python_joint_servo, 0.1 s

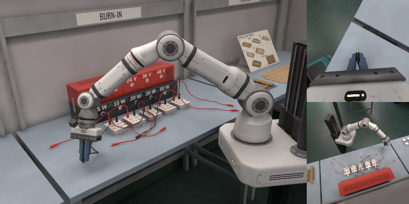R joints 4 50 78 27 47 -89, 739 26 71, 16 32 -93, 92 -40 2, 11. Torso joints 484. Base. Camera 547 1021 708, -8 -92 -39, -99 10 -4
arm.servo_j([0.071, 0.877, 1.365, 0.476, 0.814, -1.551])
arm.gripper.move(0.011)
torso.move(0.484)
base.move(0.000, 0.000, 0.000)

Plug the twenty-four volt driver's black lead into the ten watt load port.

arm.servo_j([0.126, 0.790, 1.444, 0.410, 0.794, -1.360])
arm.gripper.move(0.000)
